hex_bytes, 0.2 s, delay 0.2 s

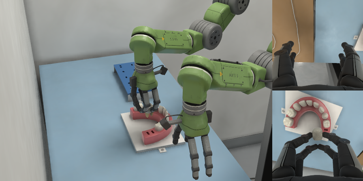R 14 726 1118, 1 100 1, 55 0 -84, 24, tips 18 -20 146, 18 20 147, -18 7 142, -18 -6 142. L 136 689 819, 0 100 0, -27 0 96, 126, tips 18 74 147, 18 -74 147, -18 -74 147, -18 74 147. Base. Camera 1677, -1 51 86, 100 2 0

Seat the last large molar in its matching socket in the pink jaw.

7E08528A280080985FED7800800800800800800800800800800800800800800800800800800000800800800800800800800800800800800800800800800
